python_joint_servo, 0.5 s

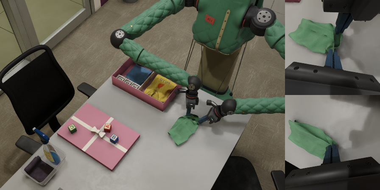R joints 81 22 -101 116 -123 75 162, 637 117 788, 30 14 -94, -83 -45 -33, 2. L joints 65 66 -87 125 71 -40 -30, 637 200 786, 29 -57 -77, -95 -9 -29, 2. Torso joints 610. Base. Camera 1670 474 2324, -51 -34 -79, -56 83 1
right.servo_j([1.422, 0.377, -1.760, 2.019, -2.145, 1.315, 2.825])
right.gripper.move(0.002)
left.servo_j([1.137, 1.159, -1.524, 2.190, 1.248, -0.698, -0.527])
left.gripper.move(0.002)
torso.move(0.610)
base.move(0.000, 0.000, 0.000)

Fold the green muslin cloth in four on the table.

right.servo_j([1.414, 0.378, -1.752, 2.041, -2.104, 1.326, 2.810])
right.gripper.move(0.000)
left.servo_j([1.139, 1.174, -1.527, 2.216, 1.295, -0.733, -0.543])
left.gripper.move(0.001)
